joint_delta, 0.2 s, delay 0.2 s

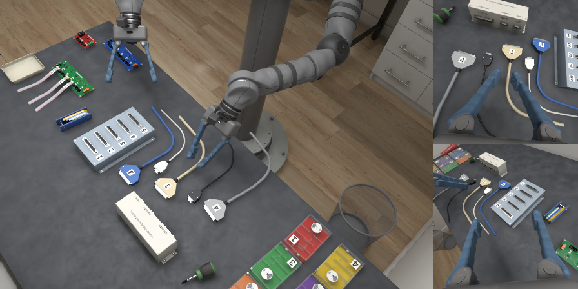R joints 5 103 -37 130 21 -28 -91, 483 -419 137, 76 14 -64, 17 -98 0, 124. L joints 62 -5 -67 58 57 -65 -142, 699 -183 68, 50 -41 -76, -63 -78 0, 26. Camera 1351 -134 1073, -58 0 -82, -11 99 8

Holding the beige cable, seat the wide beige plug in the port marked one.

R500500500500500501500500 L511480500486526462504500
